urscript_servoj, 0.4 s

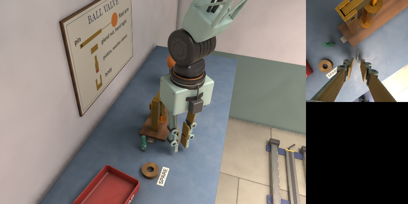R joints 30 47 107 0 26 15, 681 -373 45, 0 0 -100, -70 -71 0, 27. Torso joints 163. Camera 596 175 645, 24 -74 -63, -95 -32 2
servoj([0.5184, 0.8128, 1.8718, -0.0071, 0.4578, 0.2675])
rq_move(215)
set_torso([0.163])

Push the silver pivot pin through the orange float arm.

servoj([0.5189, 0.8381, 1.8728, -0.0075, 0.4301, 0.2759])
